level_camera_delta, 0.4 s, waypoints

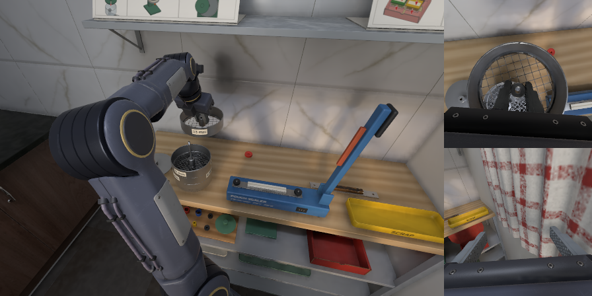R 474 362 -262, 70 28 66, 68 1 -73, 110. L -69 369 596, 17 91 39, 92 0 -40, 23. Base. Head 52 40. Camera 1467, 0 64 77, 100 0 0

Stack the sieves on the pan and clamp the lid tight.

R499500499500500500500 L443521416500492500477 B500500500 E500500
